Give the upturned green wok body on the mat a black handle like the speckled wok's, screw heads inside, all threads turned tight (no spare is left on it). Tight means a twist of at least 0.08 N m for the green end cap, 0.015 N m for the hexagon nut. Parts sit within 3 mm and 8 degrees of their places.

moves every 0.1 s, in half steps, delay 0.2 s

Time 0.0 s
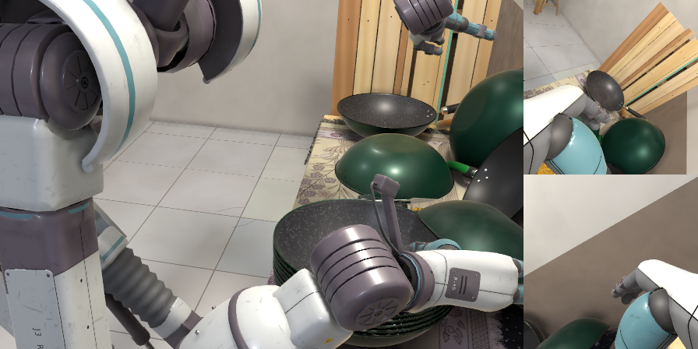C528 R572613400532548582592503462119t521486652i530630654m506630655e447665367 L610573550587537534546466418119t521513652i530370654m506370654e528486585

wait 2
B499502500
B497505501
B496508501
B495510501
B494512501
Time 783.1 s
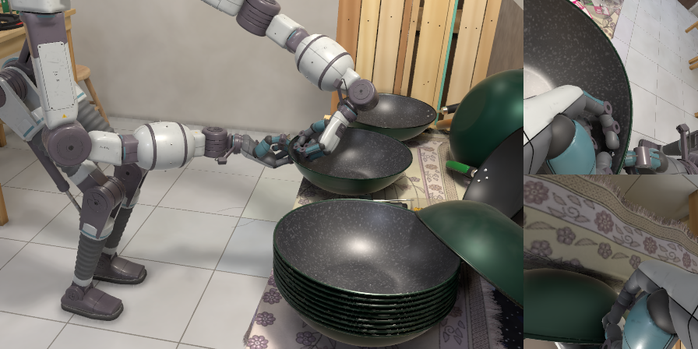C528 R529678640584450478554579528000t524547633i527569635m509556579e372658598 L530679639417545533500441581000t514453633i537434636m509444595e500594709

Lt511505500i491495500
Lt508501500i493498500
Lt505497499i498504499
Lt502492498i500508498
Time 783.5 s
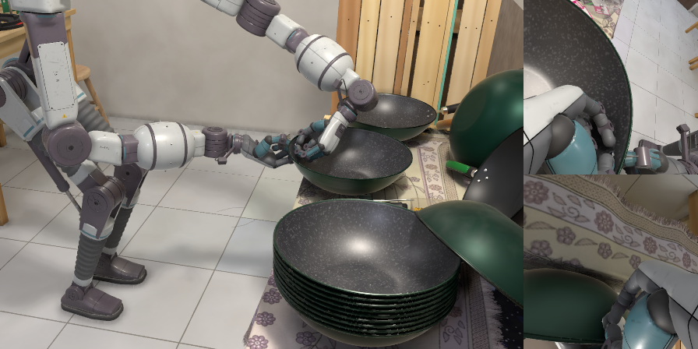C528 R529678640584450478554579528000t524547633i527569635m509556579e372658598 L530679639417545533500441581002t523458633i529427635m509444595e500594709

Lt501491498i501510498
Lt499492498i501507498
hold
Lt499492497i502506497
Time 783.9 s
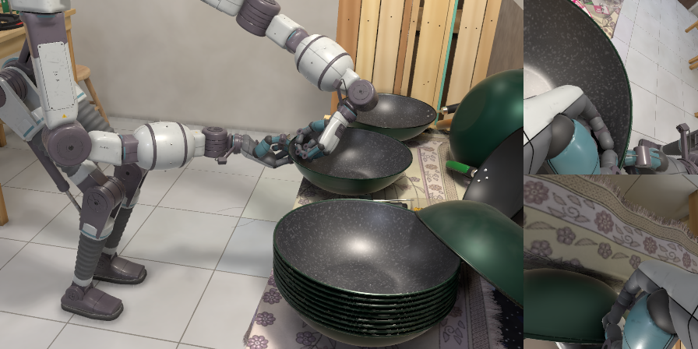C528 R529678640584450478554579528000t524547633i527569635m509556579e372658598 L531679639417545533500441581000t525455633i527433635m509444595e500593709

Lt498491497
Lt498491497i503507497
Lt497491497
Lt498490497i502508497
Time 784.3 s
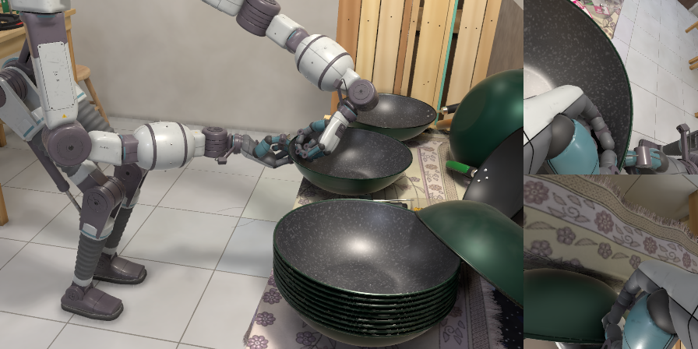C528 R529678640584450478554579528000t524547633i527569635m509556579e372658598 L531679639417545533500441581000t523454633i529433635m509444595e500593709

Li501508497
Lt500492498
Lt495500500i504496502
Lt494502500i506494502
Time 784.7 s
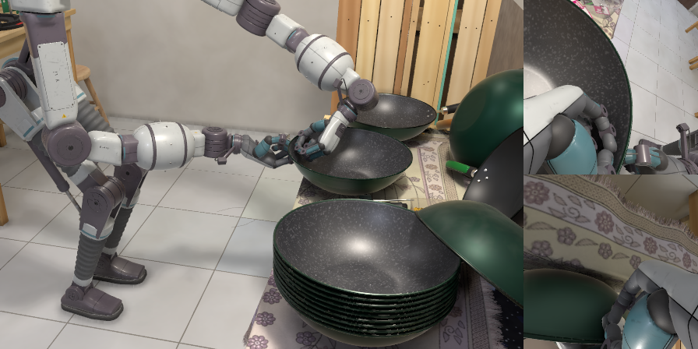C528 R529678640584450478554579528000t525547633i527569635m509556579e371658598 L531679639417545533500441581000t520451633i532439633m509444595e500593709

Lt495503500i505493502
Lt501506500i501492502
Lt506507500i495492502
Lt510506500i491494501
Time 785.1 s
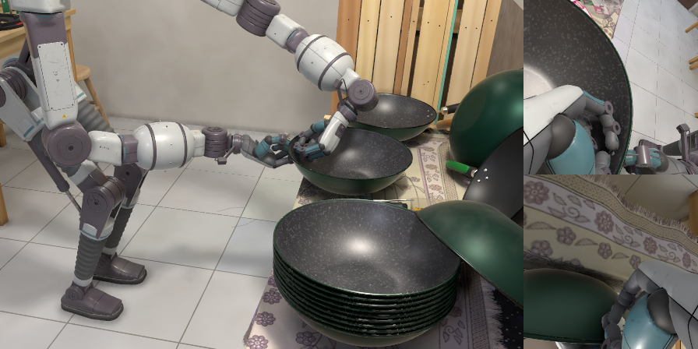C528 R529678640584450478554579528000t525547633i527569635m509556579e372658598 L530679639417545533500441581000t514453633i536433635m509444595e500594709

Lt509503500i492497501
Lt506498500i496501500
Lt503493499i499506499
Lt502490498i501509498
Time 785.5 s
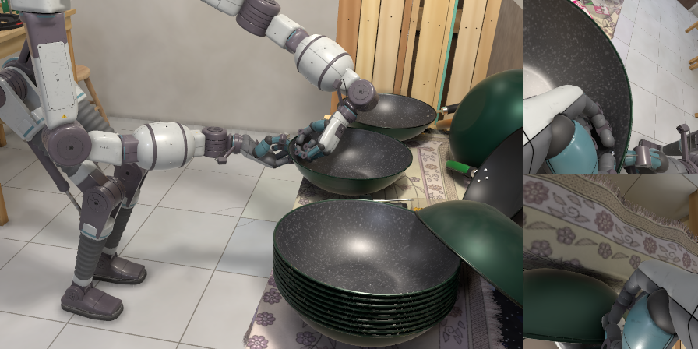C528 R529678640584450478554579528000t525547633i527569635m509556579e372658598 L530679639417545533500441581002t524458632i528428635m509444595e500594709

Lt500492498i502508497
hold
Lt499493498i501507497
hold
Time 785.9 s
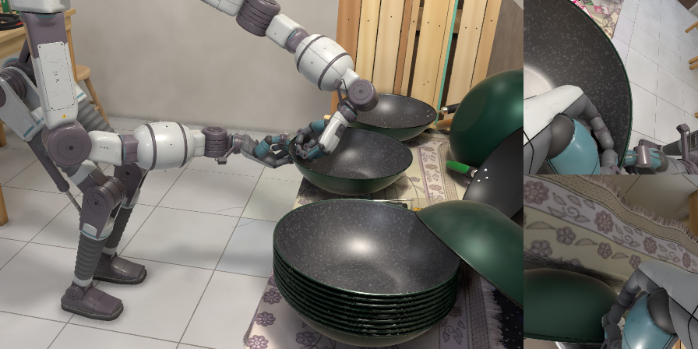C528 R529678640584450478554579528000t525547633i527569635m509556579e372658598 L530679639417545533500441581000t526455633i528432636m509444595e500594709

Li501507497
Lt499493497
hold
Lt499493497
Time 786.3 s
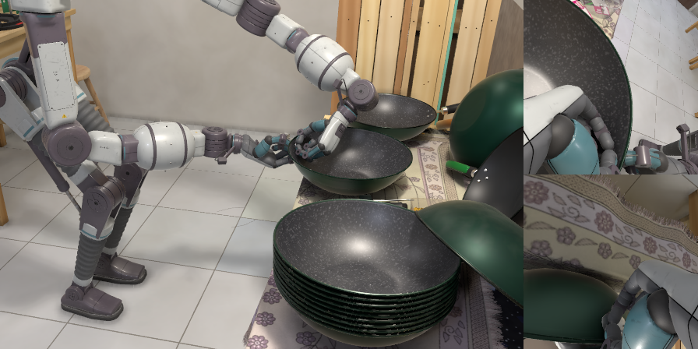C528 R529678640584450478554579528000t525547633i527569635m509556579e372658598 L531679639417545533500441581000t525454633i528432636m509444595e500593709

Li502507496
Lt498500500i502500499
Lt497504500i502497499
Lt497505500i501496499
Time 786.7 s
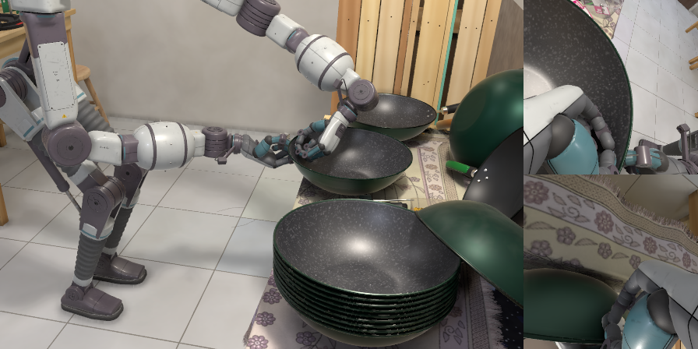C528 R529678640584450478554579528000t525547633i527569635m509556579e372658598 L531679639417545533500441581000t523454633i529432636m509444595e500593709

Lt499504500i500496500
Lt502503501i498497501
Lt504502501i496498501
Lt505502501
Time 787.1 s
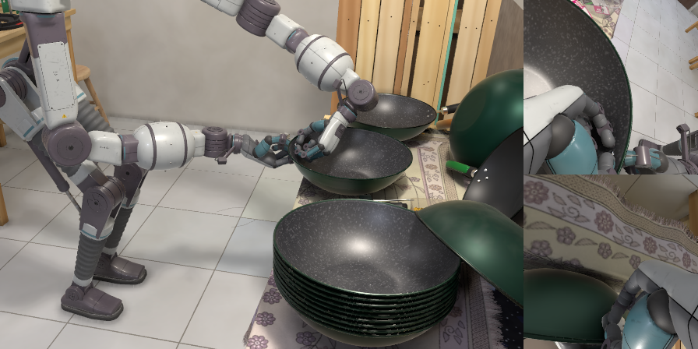C528 R529678640584450478554579528000t525547633i527569635m509556579e372658598 L530679639417545533500441581000t521457632i530429635m509444595e500594709

Lt503500500i498501500
Lt502495499i500505499
Lt501491498i501509498
Lt500491498i502509497
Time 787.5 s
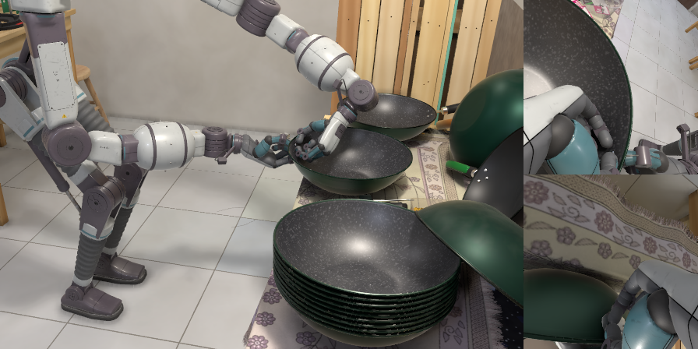C528 R529678640584450478554579528000t525547633i527569635m509556579e372658598 L530679639417545533500441581001t525458632i527428635m509444595e500594709

Li501507498
hold
hold
hold
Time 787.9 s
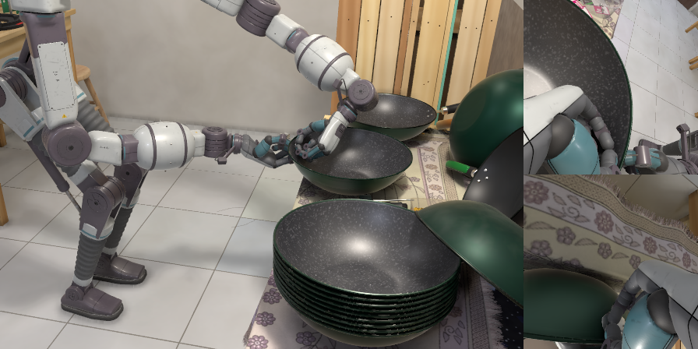C528 R529678640584450478554579528000t525547633i527569635m509556579e372658598 L530679639417545533500441581000t525455633i527432636m509444595e500593709

Lt499493497
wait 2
Li502507496
Lt501493498i502506497
Lt500496499i501503498
Lt499502500i501498499
